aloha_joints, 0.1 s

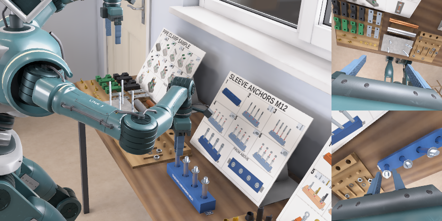R joints 72 54 -75 104 -100 93 -117, 454 -261 858, -1 0 -100, -26 -96 1, 30. L joints 115 55 -87 106 -69 108 -125, 402 253 1089, 0 0 -100, 0 -100 0, 110. Torso joints 337. Base. Camera -84 -1330 1547, 38 82 -42, 92 -40 4
[2.015, 0.968, -1.520, 1.856, -1.198, 1.890, -2.184, 1.00, 1.261, 0.947, -1.316, 1.807, -1.741, 1.621, -2.043, 0.27, 0.337, 0.000, 0.000, 0.000]

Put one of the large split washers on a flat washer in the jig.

[2.015, 0.968, -1.520, 1.856, -1.198, 1.890, -2.184, 1.00, 1.267, 0.948, -1.312, 1.809, -1.735, 1.629, -2.042, 0.34, 0.337, 0.000, 0.000, 0.000]
